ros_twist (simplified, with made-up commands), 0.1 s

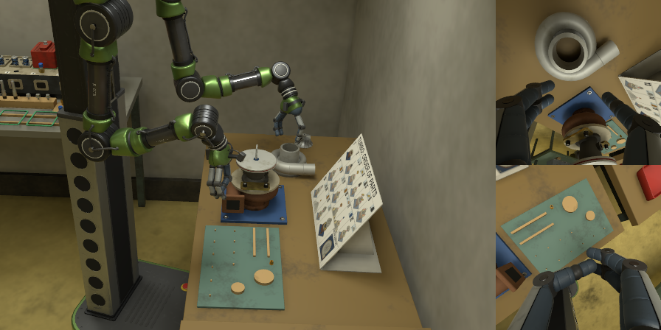R 414 -207 231, 20 -30 -93, -21 -94 26, 0, tips 0 15 130, 12 20 144, -12 20 143. L 499 338 160, 2 -19 -98, 88 -46 11, 71, tips 0 44 146, 12 -43 147, -12 -44 146. Base. Camera 813 -1506 1184, -21 82 -53, 96 27 4

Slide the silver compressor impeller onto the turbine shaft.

right_twist: {linear: {x: -0.108, y: -0.196, z: 0.094}, angular: {x: -0.61, y: -0.22, z: -0.45}}
right_gripper: {position: 0.000}
right_thumb: {thumb_x: 0.000, thumb_y: 0.000, thumb_z: 0.000}
right_index: {index_x: 0.000, index_y: 0.000, index_z: 0.000}
right_middle: {middle_x: 0.000, middle_y: 0.000, middle_z: 0.000}
left_twist: {linear: {x: 0.052, y: 0.220, z: -0.082}, angular: {x: 0.15, y: 0.20, z: 0.90}}
left_gripper: {position: 0.054}
left_thumb: {thumb_x: 0.000, thumb_y: 0.000, thumb_z: 0.000}
left_index: {index_x: 0.000, index_y: 0.000, index_z: 0.000}
left_middle: {middle_x: 0.000, middle_y: 0.000, middle_z: 0.000}
cmd_vel: {linear: {x: 0.000, y: 0.000}, angular: {z: 0.00}}
